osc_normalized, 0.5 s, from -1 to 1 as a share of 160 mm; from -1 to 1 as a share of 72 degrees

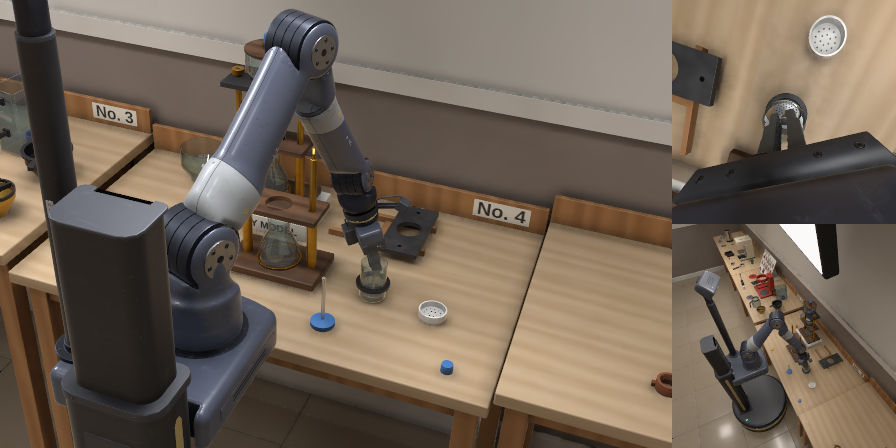R 455 -190 822, 15 -22 -96, -82 -57 0, 11. Base. Camera -970 -592 1878, 79 27 -55, 35 -94 4

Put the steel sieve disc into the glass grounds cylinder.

[0.002, -0.002, -0.021, 0.000, 0.000, 0.000, 0.53, 0.000, 0.000, 0.000]
